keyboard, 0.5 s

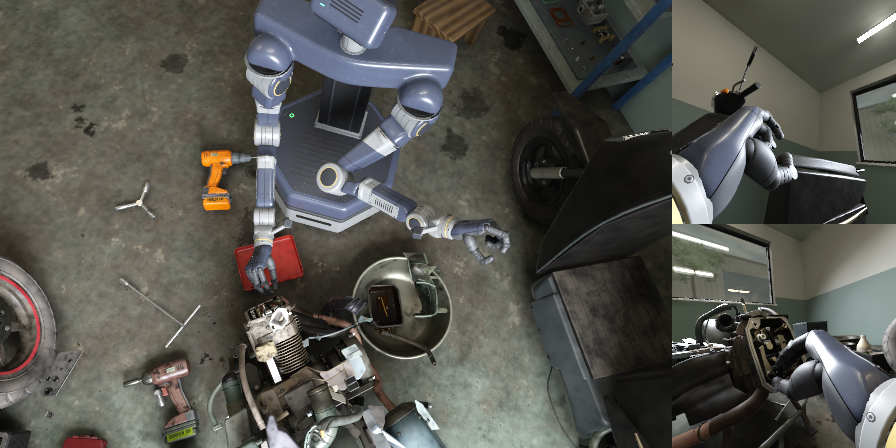R -47 1346 314, 39 43 -81, -51 -63 -58, 16, tips 15 32 125, 24 62 125, 6 63 125, -10 40 66, -22 39 60. L 511 964 315, 57 -4 -82, -40 86 -32, 12, tips 18 -28 106, 17 -66 108, 6 -43 74, -10 -40 66, -22 -39 60. Base. Camera 1641, 10 92 37, 99 -11 0

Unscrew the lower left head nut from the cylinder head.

R> d6 f9 s15 x1
